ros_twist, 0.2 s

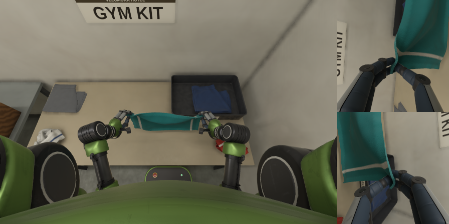R 406 -177 352, 83 33 -45, 48 0 88, 0, tips 0 -7 143, 12 2 145, -12 0 145. L 409 208 354, 83 -32 -45, -48 0 -88, 0, tips 0 8 145, 12 -3 146, -12 -3 147. Base. Head 0 64. Camera 93 0 1028, 44 0 -90, 0 -100 0

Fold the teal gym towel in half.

right_twist: {linear: {x: 0.000, y: 0.000, z: 0.000}, angular: {x: 0.00, y: 0.00, z: 0.00}}
right_gripper: {position: 0.001}
right_thumb: {thumb_x: 0.000, thumb_y: 0.000, thumb_z: 0.000}
right_index: {index_x: 0.000, index_y: 0.000, index_z: 0.000}
right_middle: {middle_x: 0.000, middle_y: 0.000, middle_z: 0.000}
left_twist: {linear: {x: 0.000, y: 0.000, z: 0.000}, angular: {x: 0.00, y: 0.00, z: 0.00}}
left_gripper: {position: 0.000}
left_thumb: {thumb_x: 0.000, thumb_y: 0.000, thumb_z: 0.000}
left_index: {index_x: 0.000, index_y: 0.000, index_z: 0.000}
left_middle: {middle_x: 0.000, middle_y: 0.000, middle_z: 0.000}
cmd_vel: {linear: {x: 0.048, y: 0.295}, angular: {z: 0.00}}
head: {pan: 0.00, tilt: 0.00}
